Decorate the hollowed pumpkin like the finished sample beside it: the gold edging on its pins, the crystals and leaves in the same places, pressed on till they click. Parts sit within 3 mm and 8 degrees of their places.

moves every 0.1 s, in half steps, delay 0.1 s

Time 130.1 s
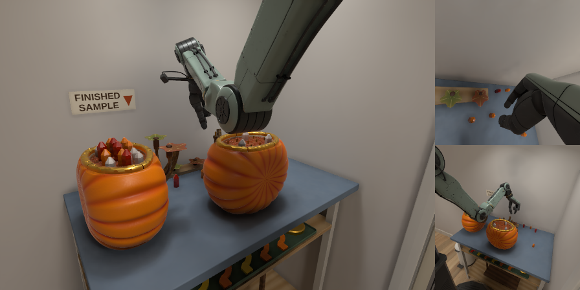C519 R487558469523596483511515598009t519536649i521575650m508552590r487548580e512525376

R503592477516530499500
R501580480514524499500
R501566485510518498500
R501554485507512499500
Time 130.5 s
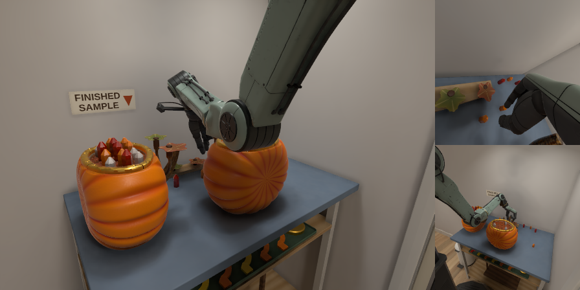C519 R487578464519598490533503594009t519536649i521575650m508552590r487548580e514530366

R501540489504508500500
R502528492
R500514496
hold
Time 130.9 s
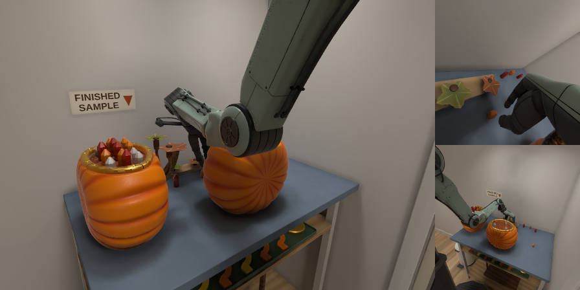C519 R488588462519598492540500592009t519536649i521575650m508552590r487548580e514532364

hold
hold
hold
R498518499500498500500t500497500i499504500
R496536500500496500500
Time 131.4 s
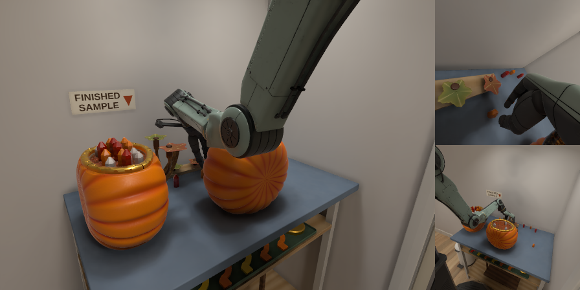C519 R488589461519598492539500592009t519536649i521575650m508552590r487548580e515532364

R496540500
R497532501i500501500
R500524500
R500516500
